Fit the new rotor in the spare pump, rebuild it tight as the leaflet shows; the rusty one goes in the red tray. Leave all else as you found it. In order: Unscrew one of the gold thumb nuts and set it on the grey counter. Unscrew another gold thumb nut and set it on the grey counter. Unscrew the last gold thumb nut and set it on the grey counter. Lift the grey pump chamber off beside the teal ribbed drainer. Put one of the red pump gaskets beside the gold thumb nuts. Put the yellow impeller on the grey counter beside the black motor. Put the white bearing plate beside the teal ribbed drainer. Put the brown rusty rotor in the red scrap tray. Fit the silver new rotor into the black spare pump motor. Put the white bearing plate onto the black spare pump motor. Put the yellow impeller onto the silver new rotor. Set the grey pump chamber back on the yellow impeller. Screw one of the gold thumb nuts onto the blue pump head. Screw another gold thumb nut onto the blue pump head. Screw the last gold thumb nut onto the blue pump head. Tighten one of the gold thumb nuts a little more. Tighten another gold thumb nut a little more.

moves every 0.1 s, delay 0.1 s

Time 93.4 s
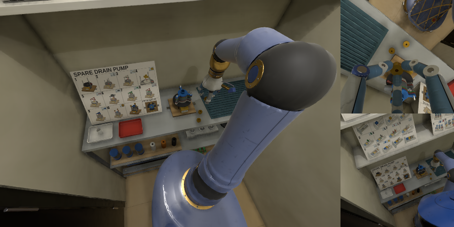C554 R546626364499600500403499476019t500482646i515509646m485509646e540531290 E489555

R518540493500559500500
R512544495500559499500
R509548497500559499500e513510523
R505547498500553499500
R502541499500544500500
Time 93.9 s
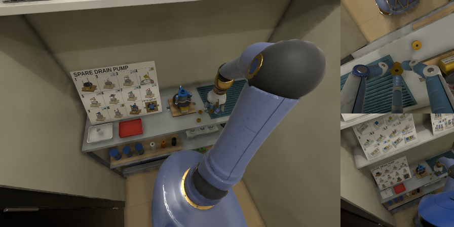C554 R554648360500600500432500573019t500482646i515509646m485509646e545535298 E489555

R499530499500527500500
R499520500
R500510500
hold
hold
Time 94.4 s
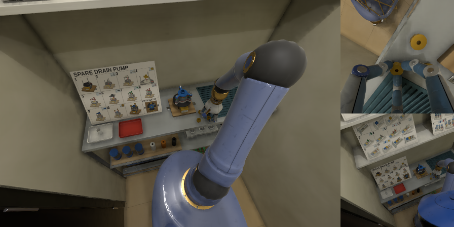C554 R555662360500600500469500595019t500482646i515509646m485509646e548539307 E489555

R500500500500500500500
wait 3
Rt500509496i491494495m509493495
Rt500502499i497498499m503498499
R501500500t500499500i501500500m499500500
Rt500499500i501501500m499501500
Rt500498500i501501500m498501500
Rt500498500i502501500m498501500
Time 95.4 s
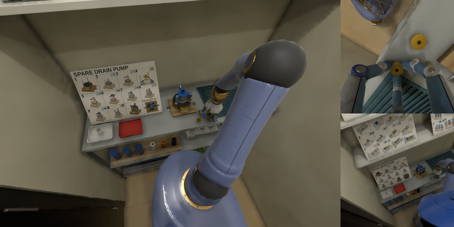C554 R555662360500600500469500595023t500480646i517509646m483510646e548539307 E489555

Rt500493500i506503500m494503500
Rt500488500i511506500m489506500
Rt500484500i515509500m485508500
Rt500482500i517510500m483510500
Rt500486500i514508500m486508500
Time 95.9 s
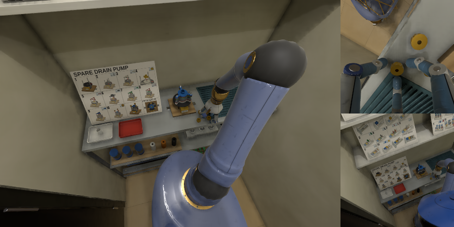C554 R555662360500600500469500595045t500469646i526515646m474515646e548539307 E489555

Rt500491500
Rm493505500
hold
Rm494505501
Rm494506501
R500498501m493506501
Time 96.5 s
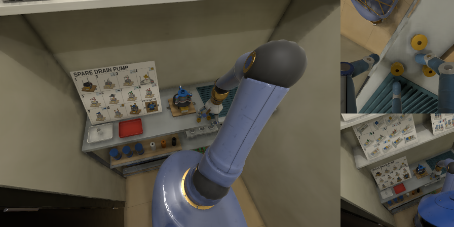C554 R555662360500600500469500595073t500454646i540523646m463520646e548539307 E489555

R500489501m493507501
R500478501500499500500m493507501
R499464501500496500500m500501500
R497454503500493500500m503497500
R492446506500490500500
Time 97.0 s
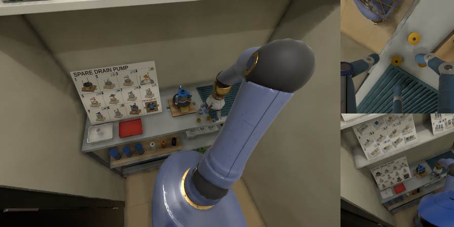C554 R555651360500600500465500594079t500454646i540523646m457526647e545536302 E489555

R484444510500488500500
R474450517500487500500
R464460524499486500500
R456476529499487501500
R450488533500488501500
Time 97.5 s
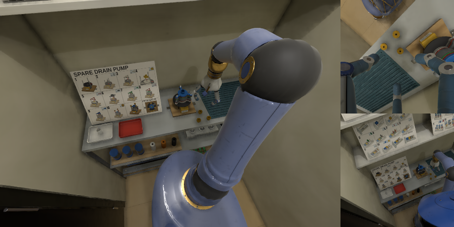C554 R542627368501600500445500584076t500454646i540523646m460523647e539532294 E489555

R448497533500489501500
R449502532500490500500
R457508528500491500500
R468513521501492500500
R483518511501495501500
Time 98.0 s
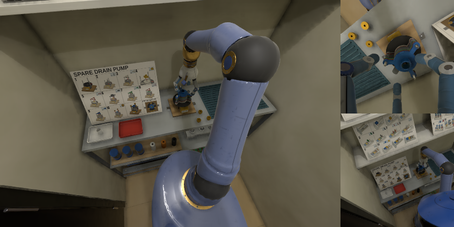C554 R518627383501600499431501573076t500454646i540523646m460523647e537538309 E489555

R494523503
R500526500
R501526500
R500524499
R500519499
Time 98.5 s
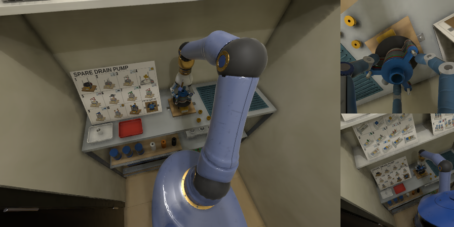C554 R515639385500600500429500570076t500454646i540523646m460523647e536542315 E489555

R500511500
hold
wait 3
Ri500500501
Rt500506501i495497501m505497500
Rt500512500i490494500m510494499
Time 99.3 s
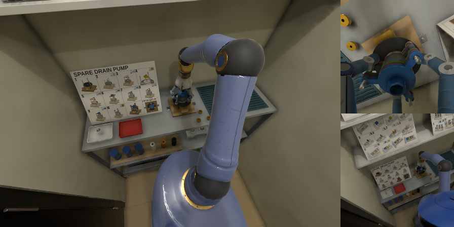C554 R515643385500600500429500570076t500454646i540523646m460523647e536543317 E489555

Rt500512500i489494500m511494500
Rt500507500i490495500m510494500
Rt500505499i494497499m506497499
Rt500510497i488493496m513493496
Rt500517494i480489491m520489491
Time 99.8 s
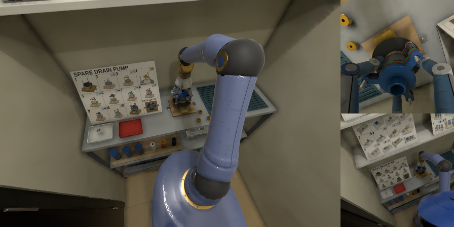C554 R515643385500600500429500570054t500465647i530517647m469518647e536543317 E489555

Rm520488491
R500494500
R500484500
R500476500
R500473500
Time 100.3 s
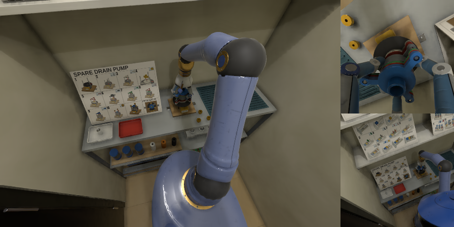C554 R515639385500600500429500570052t500466646i529516646m470517646e536542316 E489555

R500473500
R500472500
R509476504
R522483510
R538491517e516506508
